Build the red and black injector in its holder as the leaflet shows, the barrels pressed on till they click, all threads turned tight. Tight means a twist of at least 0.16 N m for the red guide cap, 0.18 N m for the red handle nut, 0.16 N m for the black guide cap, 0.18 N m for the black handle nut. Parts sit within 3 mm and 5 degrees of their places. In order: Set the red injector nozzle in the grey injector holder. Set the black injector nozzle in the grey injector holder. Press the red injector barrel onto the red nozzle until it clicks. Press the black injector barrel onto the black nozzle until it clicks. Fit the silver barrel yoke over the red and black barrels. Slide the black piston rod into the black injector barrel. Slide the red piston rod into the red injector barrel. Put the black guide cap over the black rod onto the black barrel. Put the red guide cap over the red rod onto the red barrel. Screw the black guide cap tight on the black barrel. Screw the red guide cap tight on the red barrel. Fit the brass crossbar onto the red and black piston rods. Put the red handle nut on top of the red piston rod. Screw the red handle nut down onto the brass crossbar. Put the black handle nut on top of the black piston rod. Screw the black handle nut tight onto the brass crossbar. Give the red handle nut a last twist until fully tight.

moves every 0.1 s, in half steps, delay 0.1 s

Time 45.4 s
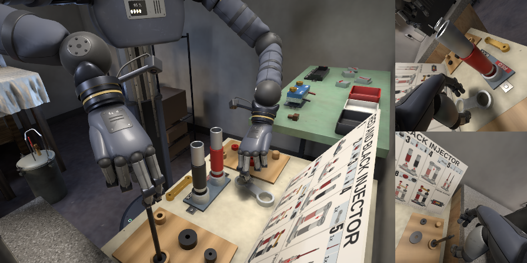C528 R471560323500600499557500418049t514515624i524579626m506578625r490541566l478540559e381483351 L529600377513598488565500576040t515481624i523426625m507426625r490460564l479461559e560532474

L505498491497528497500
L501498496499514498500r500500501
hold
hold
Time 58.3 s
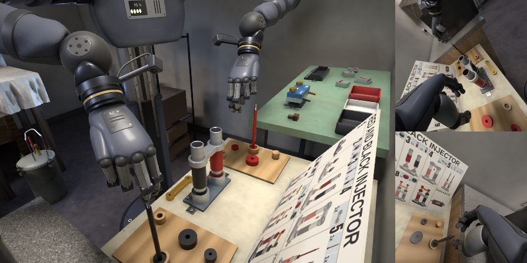C528 R471560323500600500557500418021t515529624i524565626m506564625r490540566l478539560e381483351 L524560407508600498550498587039t515481624i523426625m506426625r490460566l478461560e582485483

L530500529503546503500
L531500529503546503500
L529502531503548503500e499504527
L529500533503550503500e498514522
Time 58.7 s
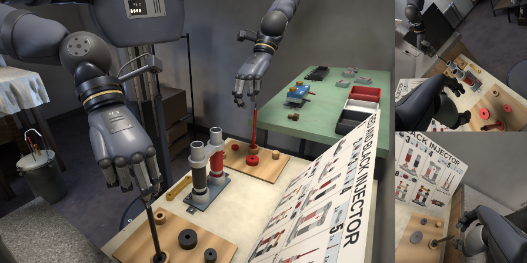C528 R471560323500600500557500418021t515529624i524565626m506564625r490540566l478539560e381483351 L530560412505600498574498568039t515481624i523426625m506426625r490460566l478461560e582477490

L529500537503554505500
L531500537503556505500
L527500530503548503500
L520500520503536503500
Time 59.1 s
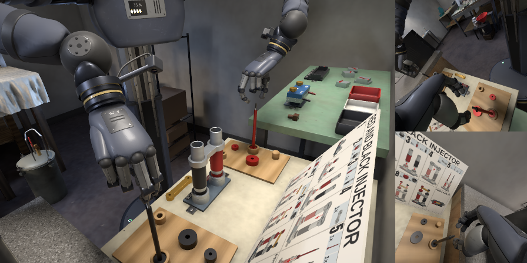C528 R471560323500600500557500418021t515529624i524565626m506564625r490540566l478539560e381483351 L537560420501600499594499534039t515481624i523426625m506426625r490460566l478461560e582479494

L511500511502520501500
hold
hold
R497520503
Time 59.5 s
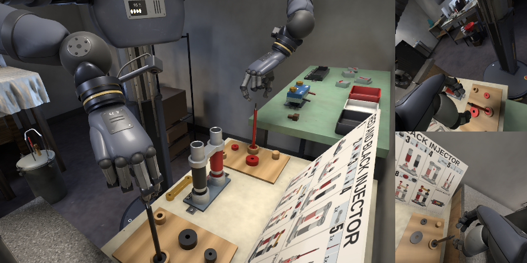C528 R471560323500600500557500418021t515529624i524565626m506564625r490540566l478539560e381483351 L540560423500600500599500517039t515481624i523426625m506426625r490460566l478461560e582480493

R497542503
R498552501
R500550500
R499542502
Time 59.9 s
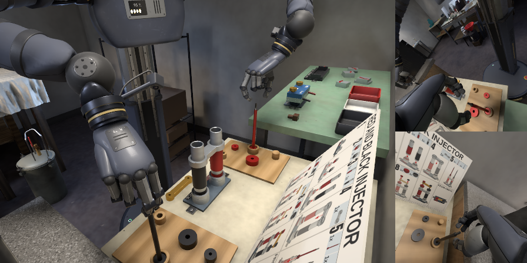C528 R470569323500600500557500418021t515529624i524565626m506564626r490540566l478539560e382487351 L540560423500600500598500517039t515481624i523426625m506426625r490460566l478461560e582480493

R500530500e508512500 L499500502500502500500
R500516500e504502499
hold
hold
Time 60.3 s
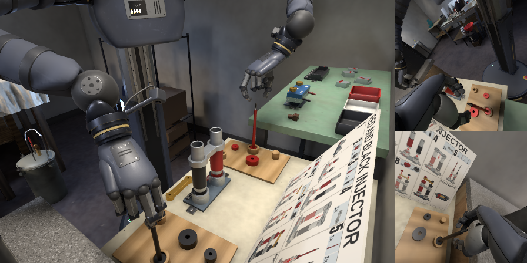C528 R470575323500600500557500418021t515529624i524565626m506564626r490540566l478539560e384490351 L540560423500600500599500516039t515481624i523426625m506426625r490460566l478461560e582480493

hold
R500502500t500504500i500495500m500495500
R500504500t500505500i500494500
Rt500505500i500493499m500494499
Rt500504500i500493499m500494499
